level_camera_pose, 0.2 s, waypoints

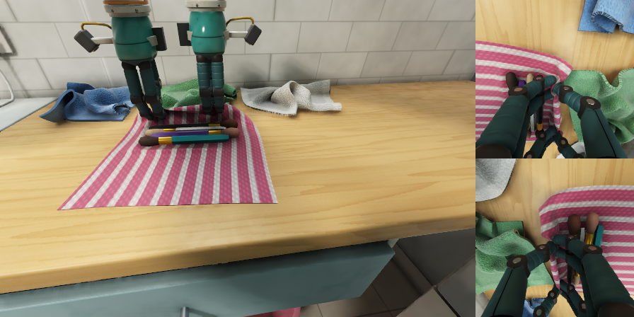R -47 138 380, 0 100 4, 9 4 -99, 0, tips 0 -5 145, 12 6 146, -12 6 146. L -155 144 366, 0 100 6, -10 -6 99, 0, tips 0 4 146, 12 -6 148, -12 -5 147. Base. Head -11 35. Camera 1059, 0 57 82, 100 0 0
R488535345500600504509504401000t500500500i500500500m500500500 L461536341500600506490494599000t500500500i500500500m500500500 B500500500 E500500

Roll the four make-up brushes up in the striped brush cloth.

R489533342499599512509512401000t500524485i500480489m500481490 L462534339499599515490485598000t500471482i500523487m500521488 E500498
